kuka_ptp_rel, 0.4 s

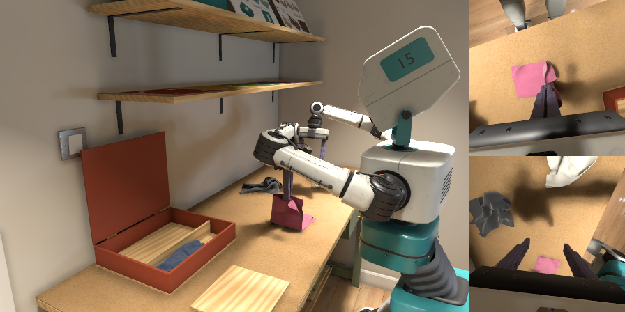R joints 107 50 -90 74 111 -101 -72, 515 -305 171, -4 24 -97, -99 -16 0, 89. L joints 110 15 -96 89 110 -89 74, 440 21 124, -1 0 -100, -2 100 0, 3. Torso joints 253. Base. Camera -179 1092 596, 62 -75 -25, -77 -63 -1

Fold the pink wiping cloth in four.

L: PTP_REL {A1 0.02, A2 -0.44, A3 0.05, A4 -0.27, A5 0.03, A6 -0.13, A7 0.19}
L: GRIP(3.9)
